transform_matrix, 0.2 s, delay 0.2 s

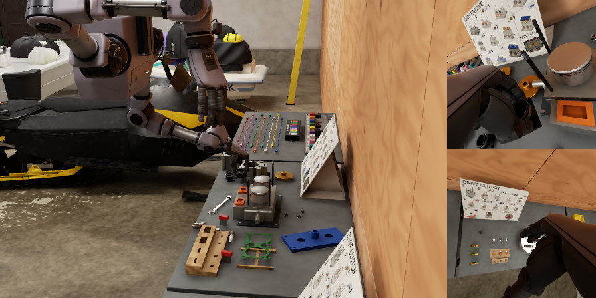R 376 -456 1452, -40 23 -89, 71 -54 -46, 96, tips 15 -12 123, 26 105 124, 5 106 125, -16 106 122, -40 102 103. L 343 447 918, 0 -1 -100, -80 -60 0, 26, tips 15 -26 124, 22 -67 125, 5 -68 125, -12 -43 56, -28 -39 51. Base. Camera 614 -1584 1753, -16 93 -33, 99 16 -2
right matrix: 0.583 0.708 -0.398 0.376 0.811 -0.538 0.231 -0.456 -0.050 -0.457 -0.888 1.452; gripper: 0.096; thumb: 0.015 -0.012 0.123; index: 0.026 0.105 0.124; middle: 0.005 0.106 0.125; ring: -0.016 0.106 0.122; little: -0.040 0.102 0.103
left matrix: 0.597 -0.802 0.004 0.343 -0.802 -0.597 -0.006 0.447 0.007 0.001 -1.000 0.918; gripper: 0.026; thumb: 0.015 -0.026 0.124; index: 0.022 -0.067 0.125; middle: 0.005 -0.068 0.125; ring: -0.012 -0.043 0.056; little: -0.028 -0.039 0.051
base: 0.000 0.000 0.000

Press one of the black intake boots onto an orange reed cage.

right matrix: 0.584 0.708 -0.398 0.377 0.811 -0.538 0.232 -0.456 -0.050 -0.457 -0.888 1.452
left matrix: 0.837 -0.547 0.000 0.353 -0.547 -0.837 -0.007 0.421 0.003 0.006 -1.000 0.919; gripper: 0.011; thumb: 0.020 -0.065 0.106; index: 0.020 -0.045 0.118; middle: 0.005 -0.048 0.117; little: -0.027 -0.040 0.051
